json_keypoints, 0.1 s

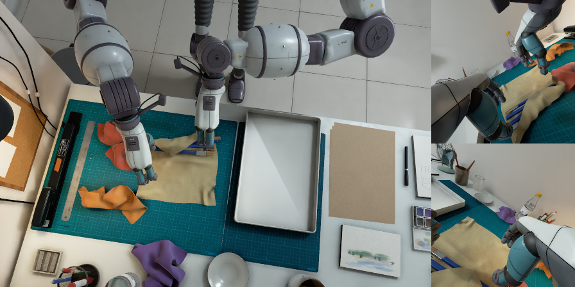R 722 -139 93, -1 8 -100, 99 17 0, 70, tips 21 13 153, 30 103 155, 6 103 155. L 604 9 94, 13 1 -99, -98 -13 -13, 54, tips 22 -21 153, 30 -94 155, 6 -95 155. Base. Camera 924 78 1038, -29 -3 -96, -14 99 1
{"right": {"points": [723.7, -149.0, 212.5, 677.9, -146.8, 92.9, 766.2, -131.5, 92.9], "thumb": [20.9, 13.1, 153.1], "index": [30.1, 103.3, 154.8], "middle": [5.6, 102.9, 154.6]}, "left": {"points": [588.0, 8.3, 213.2, 567.9, 4.3, 89.4, 640.2, 13.7, 99.2], "thumb": [21.6, -20.6, 153.2], "index": [30.1, -94.2, 154.6], "middle": [6.0, -95.2, 154.6]}, "base": [0.0, 0.0, 0.000]}

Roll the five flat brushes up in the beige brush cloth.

{"right": {"points": [723.3, -149.0, 213.1, 677.6, -146.9, 93.4, 766.0, -131.6, 93.5], "thumb": [21.1, 13.4, 153.1], "index": [30.1, 103.5, 154.8], "middle": [5.6, 103.1, 154.7]}, "left": {"points": [564.8, -5.4, 205.8, 552.0, -7.9, 82.0, 615.5, 8.0, 92.9], "thumb": [21.6, -24.1, 153.2], "index": [30.1, -89.1, 154.6], "middle": [6.0, -90.1, 154.6]}, "base": [0.0, 0.1, 0.000]}
